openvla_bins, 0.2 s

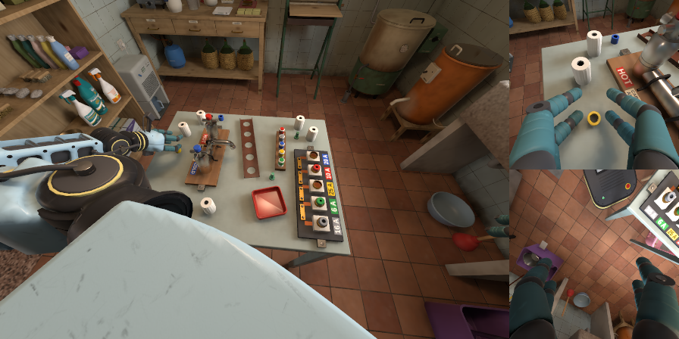R 456 141 257, 0 55 84, -54 -70 46, 112, tips 19 -66 131, 19 66 131, -19 66 131, -19 -66 131. L -311 -116 652, 30 -21 93, 91 34 -22, 33, tips 19 24 131, 19 -24 131, -19 -24 131, -19 24 131. Base. Head 35 57. Camera 547, 0 -54 -84

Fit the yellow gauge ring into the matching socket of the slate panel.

128 128 128 128 128 128 255 128 128 128 128 128 128 128 128 128 128 128 128 128 128 127 128 128 128 74 128 128 128 128 128 128 128 128 128 128 128 128 128 128 128 128 128
